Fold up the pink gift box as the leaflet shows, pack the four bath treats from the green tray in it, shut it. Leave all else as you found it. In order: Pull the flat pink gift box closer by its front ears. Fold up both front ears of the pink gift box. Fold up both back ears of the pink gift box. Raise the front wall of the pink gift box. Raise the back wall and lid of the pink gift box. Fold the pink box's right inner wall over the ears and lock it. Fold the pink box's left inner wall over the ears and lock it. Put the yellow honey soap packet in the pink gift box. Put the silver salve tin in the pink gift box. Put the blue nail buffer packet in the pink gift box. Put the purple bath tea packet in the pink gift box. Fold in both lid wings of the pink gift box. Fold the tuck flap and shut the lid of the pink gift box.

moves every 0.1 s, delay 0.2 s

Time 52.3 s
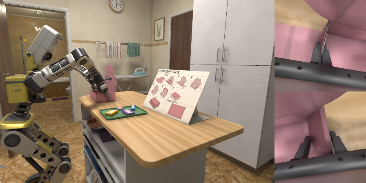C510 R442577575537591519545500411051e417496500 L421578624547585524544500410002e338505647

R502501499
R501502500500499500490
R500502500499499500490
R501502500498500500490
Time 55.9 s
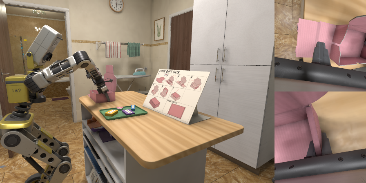C510 R443580573535592518546500411009e419499498 L399558646540590482538465414000e306513658

R501504501507501501500 L500537532491502497500e505515503
R501504501506501501500 L502542522493501498500e509513502
R501504501505501500500 L503534509
R501504501504501499500 L502522501
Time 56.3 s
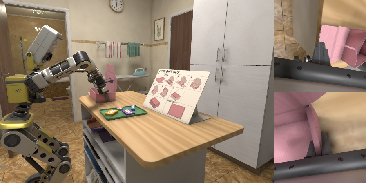C510 R443580572531592524545508411009e420501494 L397570662541584464533449421000e305521660

R501504501503501499500 L502510498
hold
hold
hold
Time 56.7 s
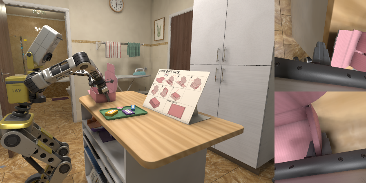C510 R443580572530592527545511411009e420501491 L397579663541583462533447422000e307524660

hold
L506500489
L511500479499500499500
R500504502499501497500 L511493480497500495500
R500504502495501495500 L507485486494499491500
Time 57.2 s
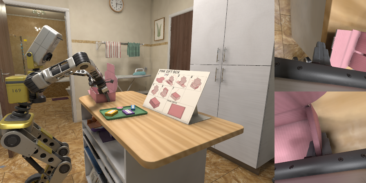C510 R443580572530592527545511411009e420501491 L399578659541583462533447422000e307524660

R500504502493500494500 L507478485492500488500
R500504502494500494500 L508475483491500486500
L510474481491499484500
R501504501500501497500 L511477478491499484500
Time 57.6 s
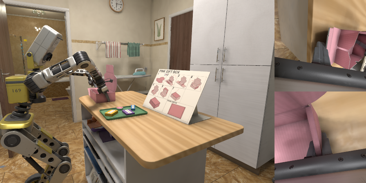C510 R443580572534592518545501411009e419500496 L402571653553572456526437427000e304525661

L512482474494500489500
L513490470497501496514
L513493472
L512496473500500500516e510490499
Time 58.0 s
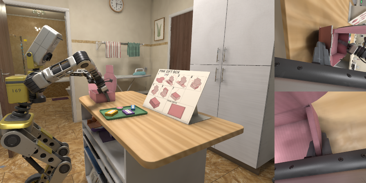C510 R443580573535592517545499411009e419500498 L407562643565557450514426434000e300527661

Re497496505 L512501473502499501500e511490500
L512504474504499502513e514490499
L512508476507499504500
R501504501 L511509478511498506508
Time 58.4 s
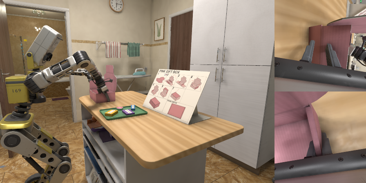C510 R443580573535592517545499411009e419499498 L412561633565557451515426434030e304524661

L509510482514497509500
L508511484516496510504
L507515488518496510500e529472487
L505518493519496511500e530478486
